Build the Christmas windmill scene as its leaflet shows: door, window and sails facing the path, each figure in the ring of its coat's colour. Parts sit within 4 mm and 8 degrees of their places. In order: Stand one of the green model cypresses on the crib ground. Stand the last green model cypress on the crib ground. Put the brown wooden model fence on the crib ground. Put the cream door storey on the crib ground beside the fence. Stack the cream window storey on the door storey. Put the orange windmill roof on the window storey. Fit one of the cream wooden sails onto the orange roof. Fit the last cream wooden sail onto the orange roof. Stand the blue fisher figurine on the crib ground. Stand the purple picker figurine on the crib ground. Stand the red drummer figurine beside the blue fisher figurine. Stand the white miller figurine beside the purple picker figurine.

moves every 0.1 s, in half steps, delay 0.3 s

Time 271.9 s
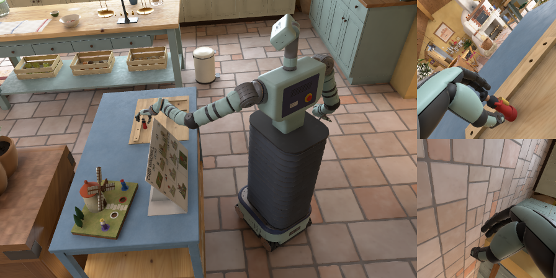C543 R696887694579561489484536592030t513518605i517561605m504560606e665797628 L382811624472596504595529486046t512490604i518431605m504432605e465763563

Lt500495500i500505500m500505500
hold
Lt500495500i500505500m500505500
Lt500496500i500505500m500505500
Lt500496500i500504500m500505500
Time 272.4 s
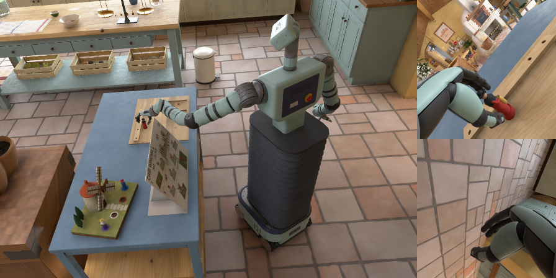C543 R696887694579561489484536592030t513518605i517561605m504560606e665797628 L382812624471596504595529486042t512488604i518433605m504434605e465763564

Lt500496500i500504500m500505500
Lt500496500i500504500m500505500
Lt500496500i500504500m500505500
Lt500496500i500504500m500505500
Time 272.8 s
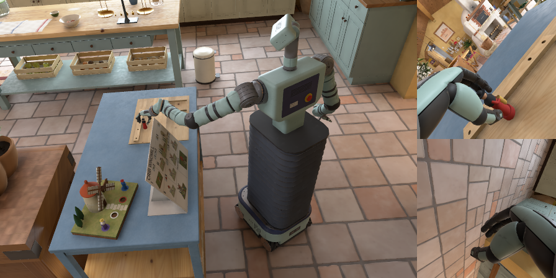C543 R696887694579561489484536592030t513518605i517561605m504560606e665797628 L382812624471596504595529486031t513483604i518439605m504440605e465763564

Lt500496500i500504500m500505500
Lt500496500i500504500m500505500
Lt500496500i500504500m500505500
Lt500498500i500504500m500505500
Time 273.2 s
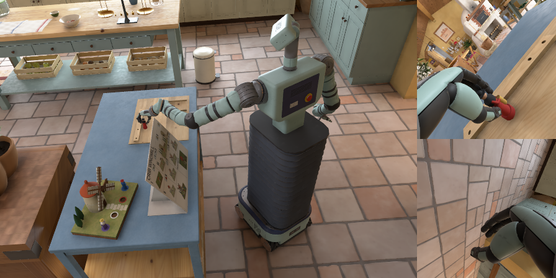C543 R696887694579561489484536592030t513518605i517561605m504560606e665797628 L382812624471596504595529486021t513479604i518444605m504446605e465763564

Lt500501500i500504500m499500500
Lt500497499i500501500m500501499
Lt500492498i500502499m500502499
Lt501488497i499504498m500504498
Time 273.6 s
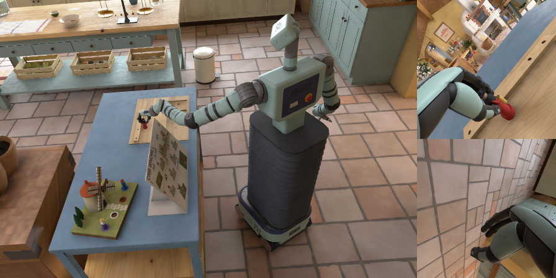C543 R696887694579561489484536592030t513518605i517561605m504560606e665797628 L382812624471596504595529486016t513477605i518448605m504450606e465763564

Lt500491498i499504499m500503499
hold
Li500504499m500503499
hold
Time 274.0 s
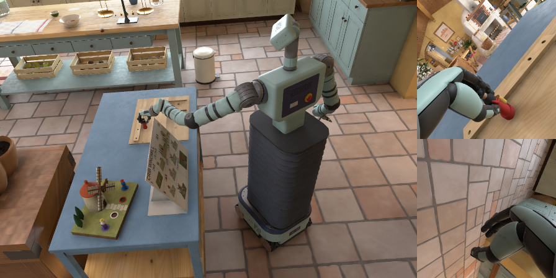C543 R696887694579561489484536592030t513518605i517561605m504560606e665797628 L382812624472596504595529486014t513475604i518448605m503450605e465763564

hold
L504480499500502500500
L507460503500504500500
L511436506500510500500
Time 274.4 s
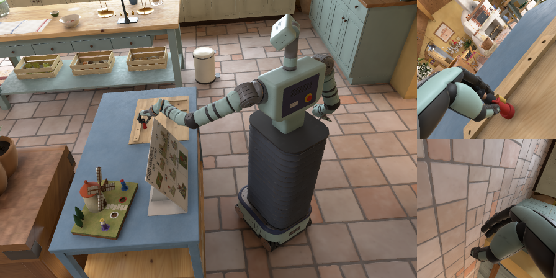C543 R696887694579561489484536592030t513518605i517561605m504560606e665797628 L382812624471596504595529486014t513475604i518448605m503450605e465763564

L519414510500518500500e484464463
L524400509500526500500t500492498i500505499m501504499e482450455
L528394506500532498500t500491497i500506498
L529392502500534498500t500489497m501504498
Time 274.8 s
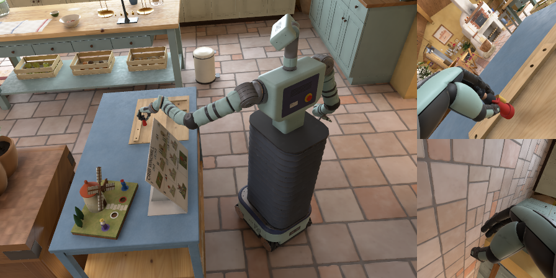C543 R696887694579561489484536592030t513518605i517561605m504560606e665797628 L383804625472596505594529482014t513475604i518448605m503450605e464761560

L530396498500536498500m500504498
L529400494500538498500
L531404491502538498500
L532412487502538498500
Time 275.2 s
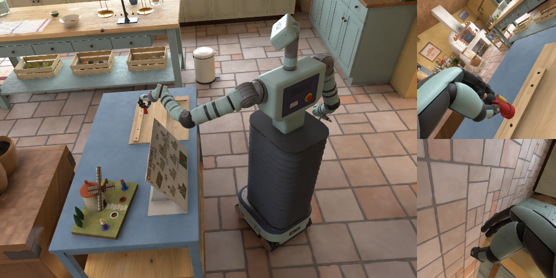C543 R696887693579561489484536592030t513518605i517561605m504560606e665797628 L389782627474596511588529462013t513475604i518449605m504450606e460749550

L532416485500538498500
L535422482498538498500
L537432480499538496500
L540446479499536496500
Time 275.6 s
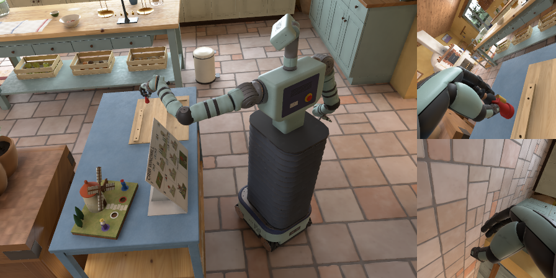C543 R696887694579561489484536592030t513518605i517561605m504560606e665797628 L395762625479596518573528438013t512475604i518449605m503450605e460735540

L543464480500532498500
L535484484500526498500
L522498489498518498500
L511500495
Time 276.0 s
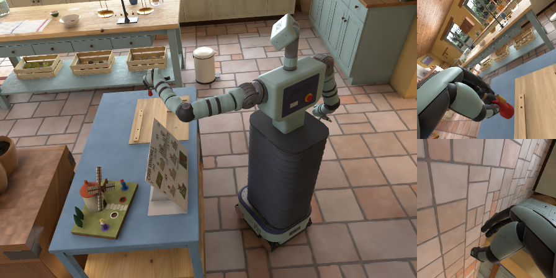C543 R696887693579561489484536592030t513518605i517561605m504560606e665797628 L404748621486597522554526420013t512475604i518449605m503450605e462726533

Lt501493499i499504499m500503499
hold
hold
Lt501493498
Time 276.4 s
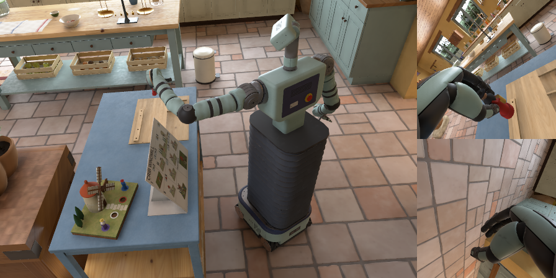C543 R696887693579561489484536592030t513518605i517561605m504560606e665797628 L409747619489597522542525413013t512475604i518449605m503450605e463726530

B498504502
B494512505
L501498494502502500500 B490521508
B486529511
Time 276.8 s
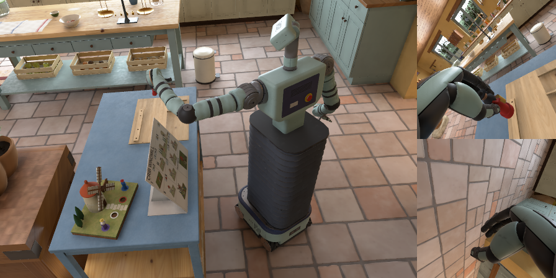C543 R696887693579561489484537592030t513518605i517561605m504560606e665797628 L409747619489597522542525413013t513475605i518448605m503450605e463726529

B482536515
B478542518
L499496496 B475548520
B473553521
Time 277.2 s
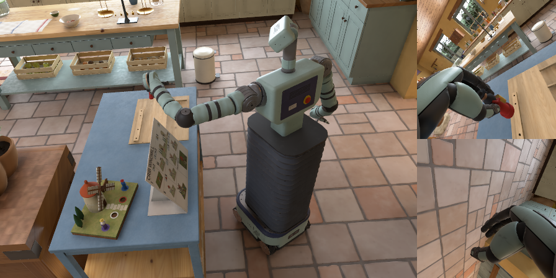C543 R689888688579561491482537591030t513518605i517561605m504560606e659797621 L404747608489597522544525414013t513475605i518448605m503450605e459726519

B472556523
B470558524
B469559524
B470559524
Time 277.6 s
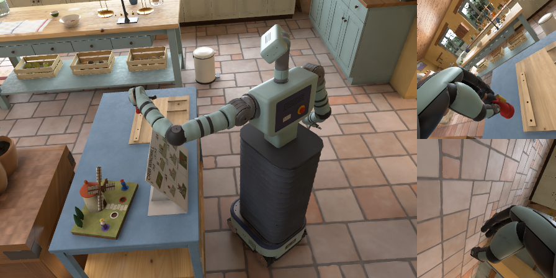C543 R670887674579561496477537590030t513518605i517561605m504560606e645797606 L390747575488597522549525416013t513475605i518448605m503450605e451726491

B471558524
B472555523
B474551521
B477546519
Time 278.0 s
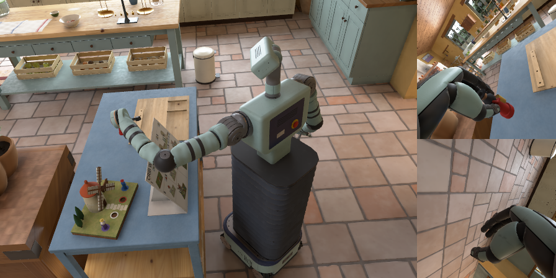C543 R645887651579561503469536588030t513518605i517561605m504560606e624797579 L375747529486597521556525421013t513475605i518448605m503450605e442726447

B480539516
B483532513
B487525510
B492517507
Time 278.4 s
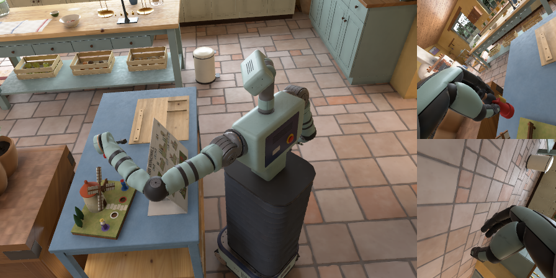C543 R628887633579561508464536586030t513518605i517561605m504560606e612797562 L366747494485597520561525425013t513475605i518448605m503450605e439726419

B496509504
hold
hold
hold
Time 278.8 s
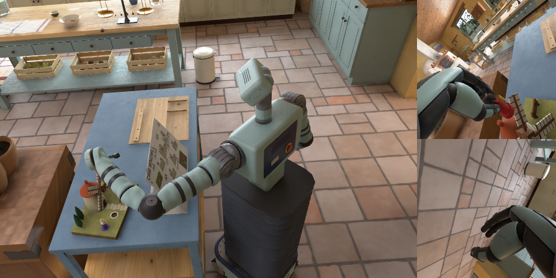C543 R622887625579561510461536585030t513518605i517561605m504560606e608797555 L363747479484597520563525426013t513475605i518448605m503450605e438726408

hold
hold
L504512498500504500500
L510528500500510500500t499493498m501502499
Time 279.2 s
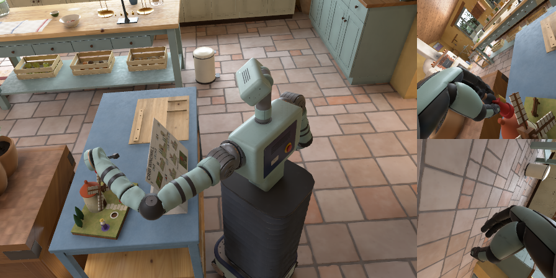C543 R621887626579561510461537585030t513518605i517561605m504560606e608797554 L363747480484597519563525426013t513475605i518448605m503450605e438726407

L522544501502518502500
L530558499504524502500
L532564498504528502500
L530564499504532502500
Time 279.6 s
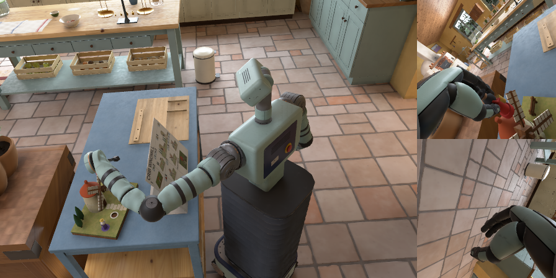C543 R621887625579561510461536585030t513518605i517561605m504560606e608797554 L364752479485597520559525423013t512475604i518448605m503450605e439732406

L526564503502534500500
L522568507498534500500
L516572511494532498500
L511578515492532498500t501491498i500505498m500503499
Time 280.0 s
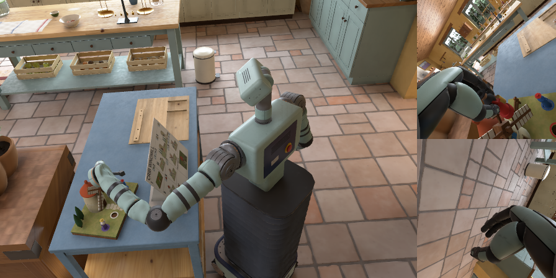C543 R621887625579561510461536585030t513518605i517561605m504560606e608797554 L371767479489596526539529413014t512475604i518448605m504450605e442746407

L507582516490526498500t501490498i500506498m500504499
L505586516490520500500t501489497
L503578514492512500500i499506498
L503564512494504500500m500504498
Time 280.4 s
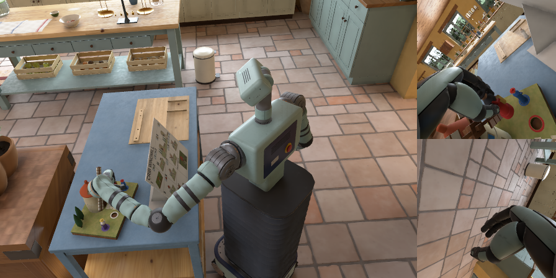C543 R621887625579561510461536585030t513518605i517561605m504560606e608797554 L374785482496597524516525404013t512475604i518449605m504450605e439755415

L504544506
L502528500
L502512498t501491498i500505499m501503499
Lt501493498i500504499m501502499
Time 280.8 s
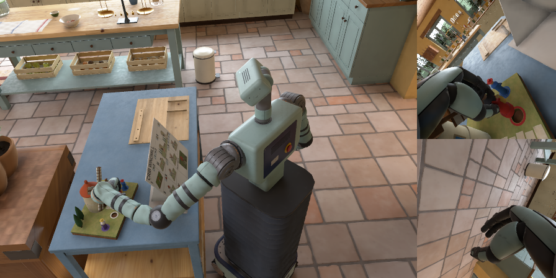C543 R621887625579561510461537585030t513518605i517561605m504560606e608797554 L374801484499598520509520402013t512475604i518449605m503450606e439761420

L502496500
hold
hold
hold
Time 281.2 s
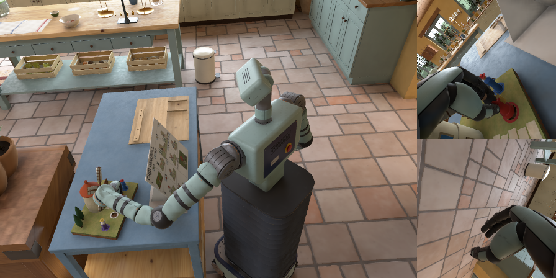C543 R621887625579561510461536585030t513518605i517561605m504560606e608797554 L375805485498598519509519402013t512475605i518448605m504450606e439763421

L502498500
L500502502
L500508502
L502512500
L502510500498500500500
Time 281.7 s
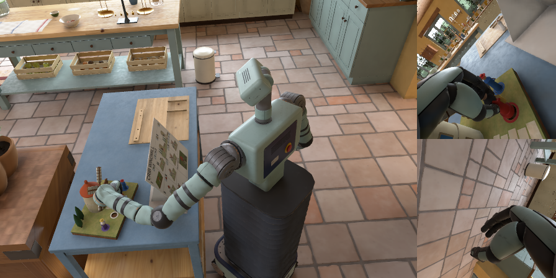C543 R621887625579561510461536585030t513518605i517561605m504560606e608797554 L374805485498598519509519402014t512475604i518448605m504450605e439763421

L502510500
hold
hold
hold
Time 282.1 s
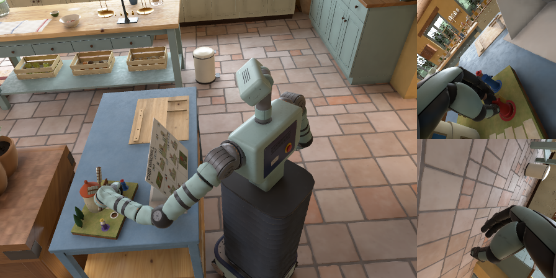C543 R621887625579561510461536585030t513518605i517561605m504560606e608797554 L374809485499598518509518402014t512475604i518448605m504450605e439765423

Lt501496499i500502499m500501499
Lt499500500i500501500m500501500
Lt500501500i500499500m500499500
Lt500502500i500498500m500498500
Lt500502500i500497500m500497500
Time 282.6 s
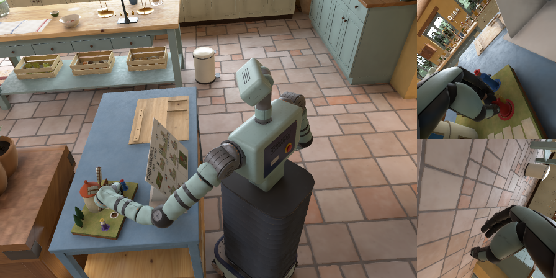C543 R621887625579561510461536585030t513518605i517561605m504560606e608797554 L374809485499598518509518402014t513476605i518448605m504450605e439765423

Lt500503500i500497500m500497500
Lt500507500i500492500m500490500
Lt500511500i500488500m500486500
Lt501508500
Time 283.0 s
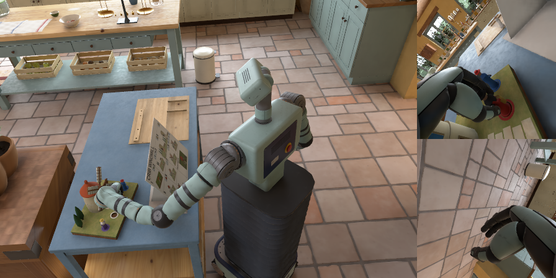C543 R621887625579561510461536585030t513518605i517561605m504560606e608797554 L374809485499598518509518402019t512478605i518446605m504447605e439765423

hold
hold
hold
hold
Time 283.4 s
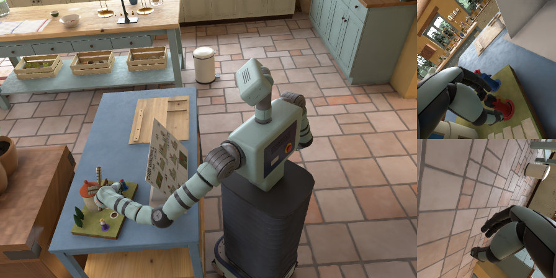C543 R621887625579561510461536585030t513518605i517561605m504560606e608797554 L374809485499598518509518402040t512487605i518435605m504434606e439765423

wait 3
L502478498
L502458500
L504444506
L507434514
L511422531502498500500
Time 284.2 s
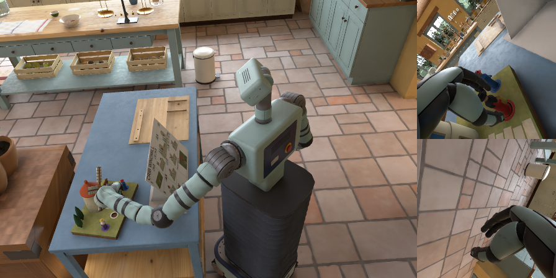C543 R621887625579561510461536585030t513518605i517561605m504560606e608797554 L374807485499598518509518402042t513488605i518433605m504433606e439764422

L512412549502496500500
L509408559502496498500
L507408562502494498500t500501500i500499500
L507410564502490500500
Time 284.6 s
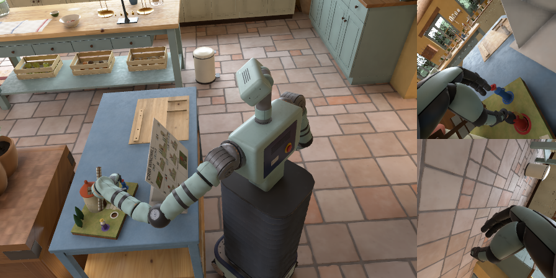C543 R621887625579561510461536585030t513518605i517561605m504560606e608797554 L375794489498598518510519402042t513488605i518433605m504433606e437758420

L505412566504488502500
L503414568504482502500
L503416570504476500500
L505420572506470500500
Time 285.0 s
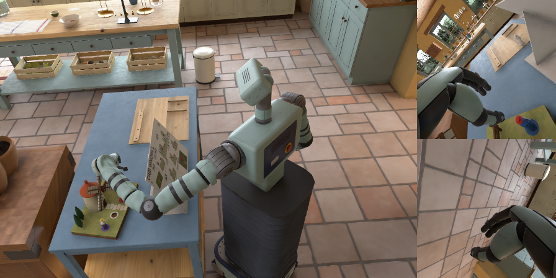C543 R621887625579561510461537585030t513518605i517561605m504560606e608797554 L377774503498598519516519403043t513488605i518433605m504433606e432749423

L504422576506468502500
L504426578506466504500
L506434578504464504500m500499500
L506440578504462504500
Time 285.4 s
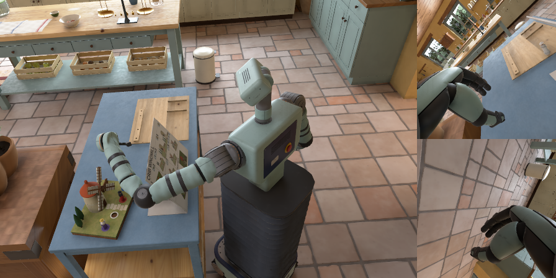C543 R621887625579561510461537585030t513518605i517561605m504560606e608797554 L377754521493598521536522409043t513489605i518433605m504433606e424739434

L508444580504462504500
L512452585504464504500
L516462589504464504500t500501500i500499500
L522474595504462504500
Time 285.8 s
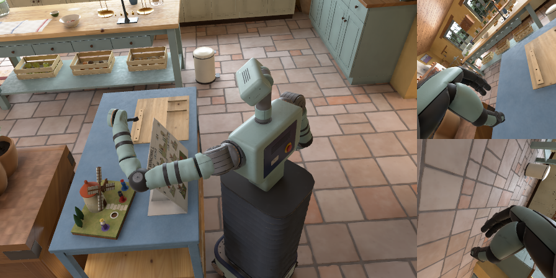C543 R621887626579561510461537585030t513518605i517561605m504560606e608797554 L377742536486597520556525421044t513489605i518433605m504432606e421733446

L527488597504464504500
L533508598502466504500
L540528594500468504500
L548546582500472504500
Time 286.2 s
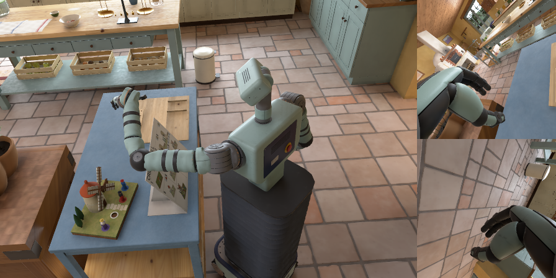C543 R621887625579561510461537585030t513518605i517561605m504560606e608797554 L380733556479596518576528441045t513489605i518432605m504432606e420728468

L551562572502478504500
L551572560500484502500
L552578548500490502500
L550584538
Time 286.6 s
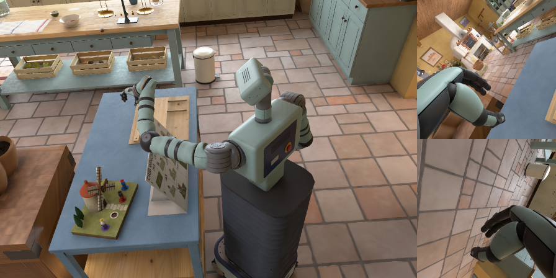C543 R621887626579561510461537585030t513518605i517561605m504560606e608797554 L390741579473595512588530463045t513490605i518432605m504432606e429730495

L549588532500502500500
L547590526500506498500
L545592522500506498500
L545592518500506498500e523538513
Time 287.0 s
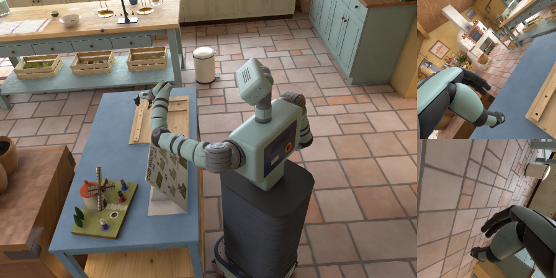C543 R621887626579561510461537585030t513518605i517561605m504560606e608797554 L400757589471595510590531468045t513490605i518432605m504432606e435736503

L543592514500506498500e524534511
L540590510
L534582506500504500500
L522564501
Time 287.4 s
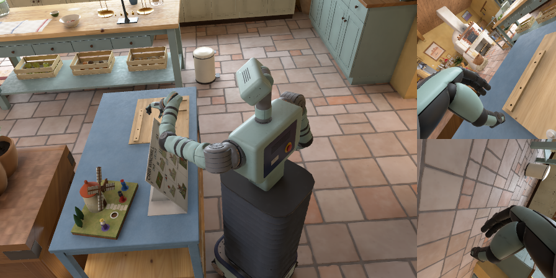C543 R621887626579561510461537585030t513518605i517561605m504560606e608797554 L410778595472595511589530465045t513490605i518432605m504432606e441746507

L510542498
L504520498
hold
hold
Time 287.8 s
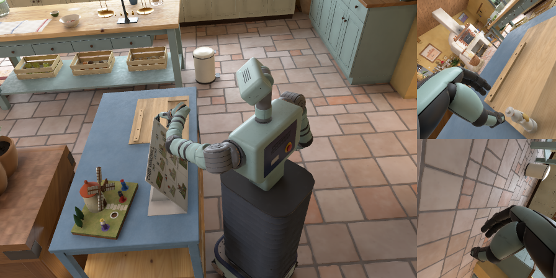C543 R621887626579561510461537585030t513518605i517561605m504560606e608797554 L418798597473596511588530462045t513490605i518432605m504432606e448754508

hold
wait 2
L498496494
L496498494
L498498496
